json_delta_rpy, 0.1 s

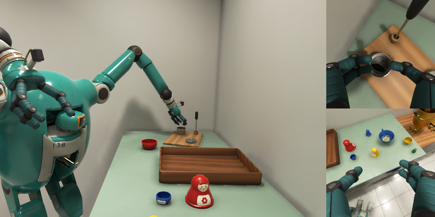R 466 -249 304, 68 19 -71, 26 -97 -1, 79, tips 0 -49 145, 12 47 147, -12 47 147. L 284 720 76, 25 47 -85, 89 -46 1, 33, tips 0 26 130, 12 -24 130, -12 -24 131. Base. Camera 944 -537 404, -53 83 -16, 84 54 2

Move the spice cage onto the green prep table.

{"left": {"position": {"x": -1.7, "y": -2.3, "z": 4.0}, "grip": 0.27}}
